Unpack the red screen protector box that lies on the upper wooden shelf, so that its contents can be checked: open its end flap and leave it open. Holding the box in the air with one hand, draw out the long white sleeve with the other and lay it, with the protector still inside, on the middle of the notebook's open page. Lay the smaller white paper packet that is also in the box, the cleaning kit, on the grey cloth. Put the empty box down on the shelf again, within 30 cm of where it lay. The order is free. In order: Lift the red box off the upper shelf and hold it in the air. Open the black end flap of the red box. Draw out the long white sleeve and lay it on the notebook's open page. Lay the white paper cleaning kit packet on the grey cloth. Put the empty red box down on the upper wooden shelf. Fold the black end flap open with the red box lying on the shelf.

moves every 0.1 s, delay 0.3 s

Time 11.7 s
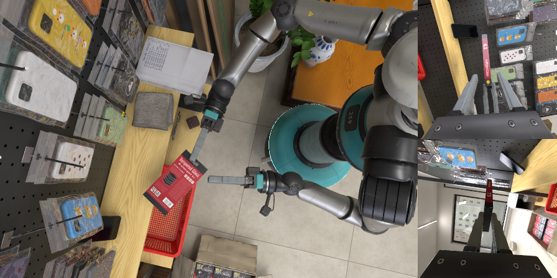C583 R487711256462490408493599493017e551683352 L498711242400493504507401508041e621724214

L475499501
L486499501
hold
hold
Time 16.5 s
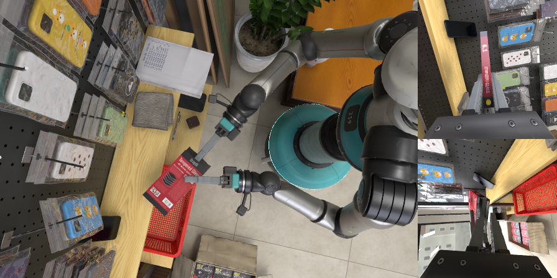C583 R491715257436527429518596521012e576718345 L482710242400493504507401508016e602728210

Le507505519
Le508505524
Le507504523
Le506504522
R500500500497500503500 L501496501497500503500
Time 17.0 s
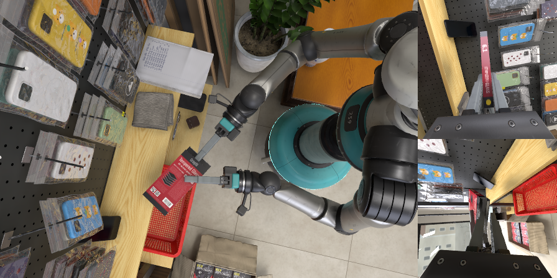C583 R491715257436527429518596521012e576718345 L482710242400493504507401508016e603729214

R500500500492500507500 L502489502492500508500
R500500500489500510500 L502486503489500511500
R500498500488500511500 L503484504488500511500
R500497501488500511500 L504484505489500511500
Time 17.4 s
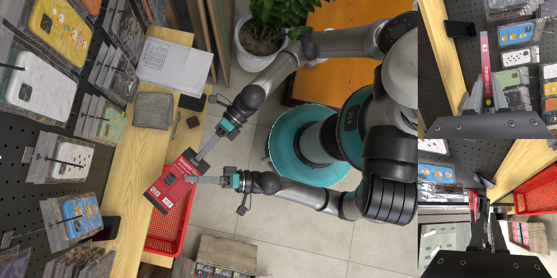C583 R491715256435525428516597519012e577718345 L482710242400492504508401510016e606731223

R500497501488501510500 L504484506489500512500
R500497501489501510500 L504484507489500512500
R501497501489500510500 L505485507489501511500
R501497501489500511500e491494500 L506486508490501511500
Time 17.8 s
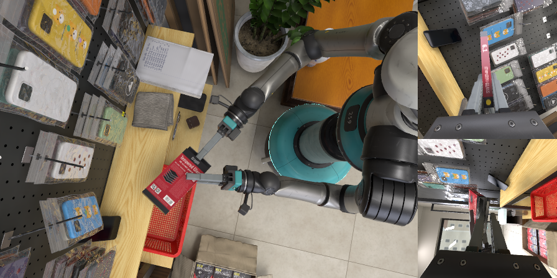C583 R491713256433500426500600500013e580720347 L484704244403477507524407528016e608731229

R501497501489500511500 L507487508490500512500
R501499501492499507500 L506490506492500509500e500499513
L503494503
R500502499500500500500
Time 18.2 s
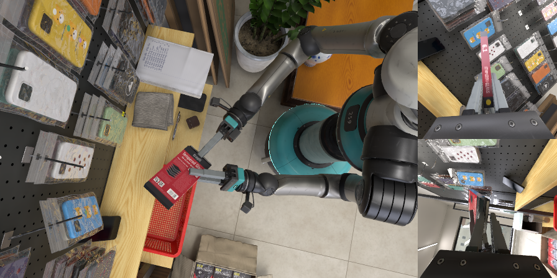C583 R491710257435475429483597482013e577717348 L486698246408463513539419544016e608731238

hold
L500499501
R501503501
R503503503
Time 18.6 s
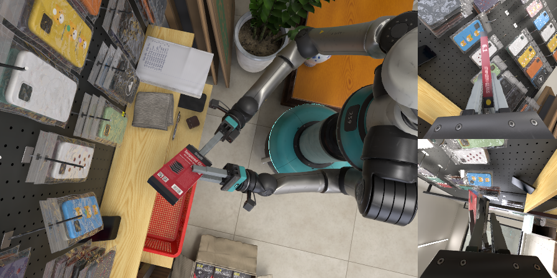C583 R492709258437464431476593474013e576717347 L487695248411457516544426551016e608731242

R505506504
R506509506
R507511508
R508512509
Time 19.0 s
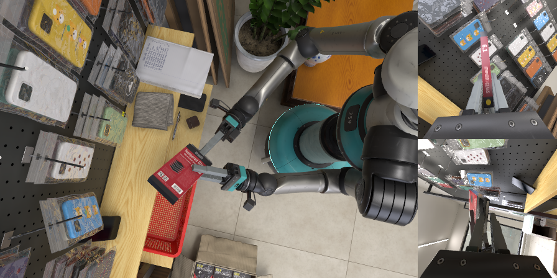C583 R492709258437465431476594474012e576717347 L488695248411457516545426550016e608731241

R507512509
R507510508
R506509507
R506507506
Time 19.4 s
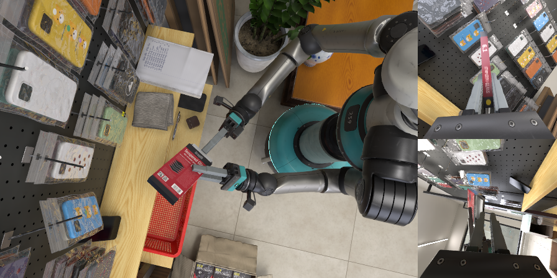C583 R495713262437465431477594474012e579717350 L487695248411457516545426550016e608731242

R504505504
hold
hold
R500500500501500499500 L499501499501500499500
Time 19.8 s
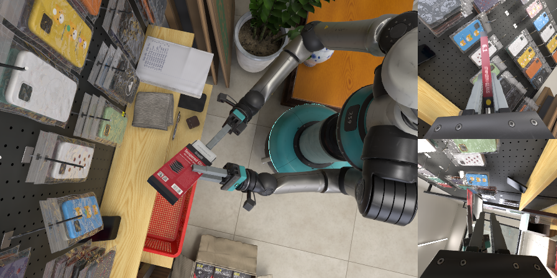C583 R498717265437466431477594474012e581717352 L487695248411457516545426550016e608731242

R500499500504500496500 L497505496506500495500
R500499501507500493500 L494510493511500490500
R501499501509500492500 L493513493513500488500
R501500501510500492500 L494515493513500488500
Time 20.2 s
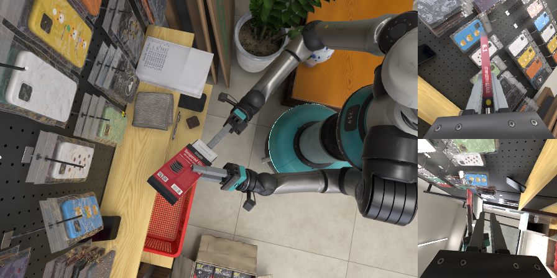C583 R499718265437466430477594475012e582717353 L487695248411458515544425549016e608731241

R501500501509500492500 L495516493513500488500
R501499501509500492500 L495516494513500488500
R501499500509500492500 L496516495514500487500
R501499501508500492510 L497516496513500487500
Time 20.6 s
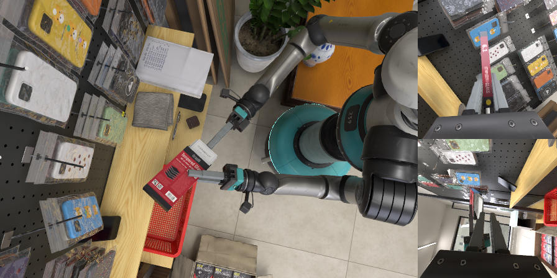C583 R499717266434483427488599487012e585716357 L485701245405470509531411534016e608731234

R502498502505500495500e505503498 L498515497512500488500
R502496503502500498500 L498514499512500490500
R500494501 L498511499510500492500e494499487
R498493498 L499509499507500493500e494498485
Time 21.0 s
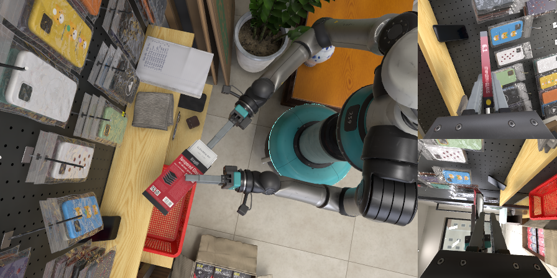C583 R499717266433501426500600501013e590720356 L483708242401488505513402515016e606731224

R494496493 L500508500506500494500e495498487
R490499489 L500507500505500495500e496498490
R490499488501500499500 L500506500505500495500e496498491
R492498491 L500506500505500495500e496498491
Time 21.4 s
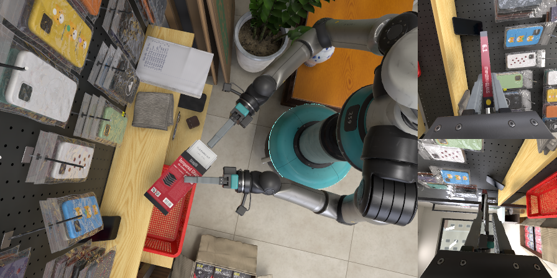C583 R499715266433503426502600503022e590720356 L482713242400500504500400500016e604730219

R495496495502500498500 L500506500505500496500e497499493
R497495497504500496500 L500507500505500495500
R499498499508500493500 L501510501508500492500
R499502499512500490500 L502514502512500490500
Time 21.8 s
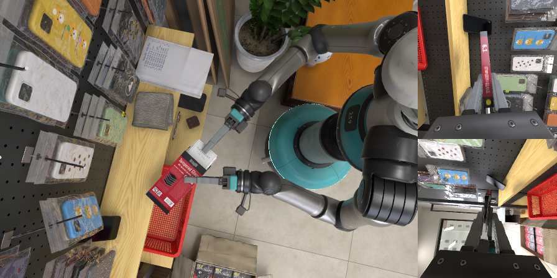C583 R495714262433504426503600503022e586720351 L482716242400508504492401491016e602729215

R499503499513500488500 L503516504513500488500e494498492
R499503500512500488500 L503515504512500488500e486492475
R500502500509500492500 L502509502508500493500e488492475
R501501499505500496500
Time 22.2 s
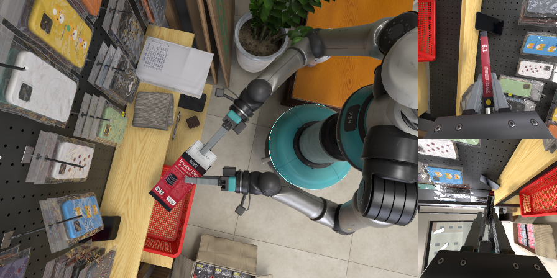C583 R495713261434520427513598515022e583720347 L483721243402518506481404479016e601729213

R500500500503500497500
R499500500502500497500 L500500500
hold
hold
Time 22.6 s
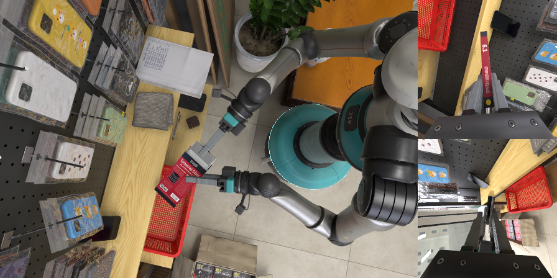C583 R495714261437537432525593528022e576718346 L483725244404528509471410467016e597726205

hold
hold
R501503501502500499489
R502506502503500498478
R502505501503500498500
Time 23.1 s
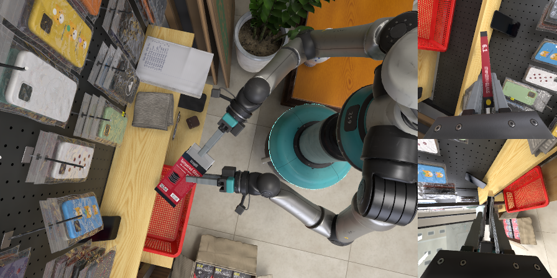C583 R494714261438540432527592530022e575717345 L483725244404528509471410468016e597726205

R501503501502500498500
R500501500
R501501501
R504499504 L499500499
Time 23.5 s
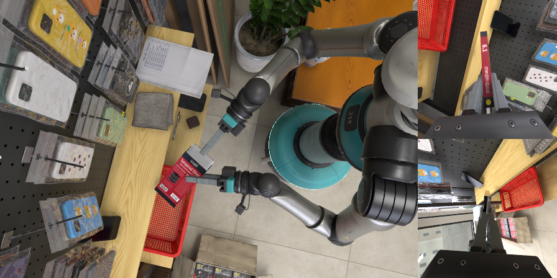C583 R495716261439544434530590533004e574717345 L483725244404528508471410468016e597726205

R507496508499500501500
R512492514 L498501498
R517488519 L498502497e496497493
R520485522 L497502496e495496491
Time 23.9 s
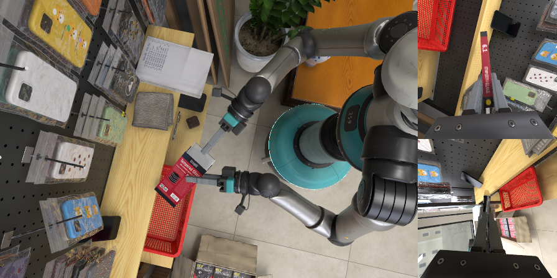C583 R496715262440544434530590533003e575717346 L483725243404528509471410468016e597726205

R523484524 L496502496e496496493
R524483526 L496502496e496497494
R523483526 L497503496e497497494
R521485523 L497503497
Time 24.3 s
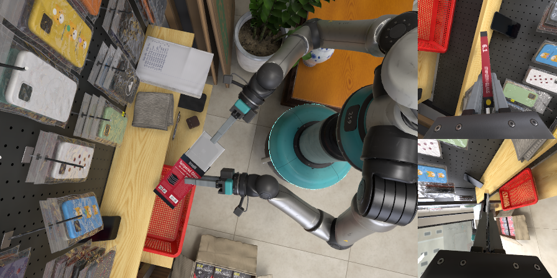C583 R504710271439544434529590532003e580716353 L482726242404528509471410468016e596726203

R518487519 L497502497
R510492511e507491514
hold
hold
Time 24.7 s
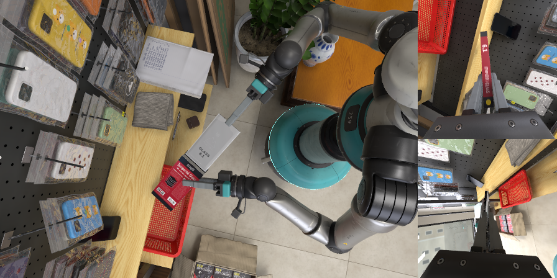C583 R514703282439544434529590532003e587712365 L481727240404528509471410468016e594724201

hold
R494503510500503500500
R487507521500507500500
R481511530500511500500
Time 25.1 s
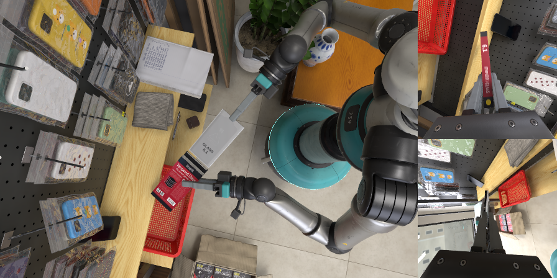C583 R515702284439544434529590533003e589710368 L480727240404528508471410468016e594724200

R477513537500513501500
R475514540500514501500
R475514541500514500500
R475514541500514500500e509501502
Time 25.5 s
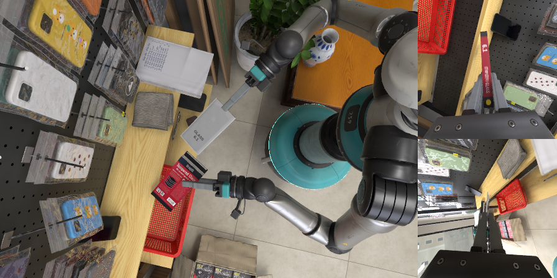C583 R509705294432544441533590529003e593710370 L480727240404528509471410467016e594724200

R475514541500515501500e506502500
R475514540500515501500
R476514540500514500500
R476513541500514500500
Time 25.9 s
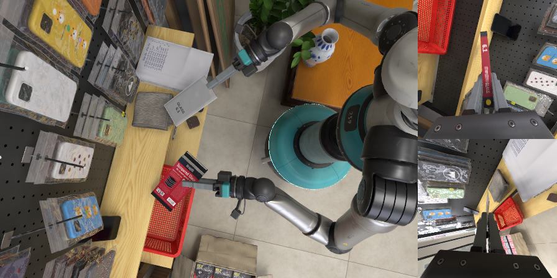C583 R498711312421543457538590521003e598710372 L480727240404528509471410468016e594724200

R476514541500514501500
R477516538500514501500
R480517533500512500500e494505491
R486518520500508500500e495503494
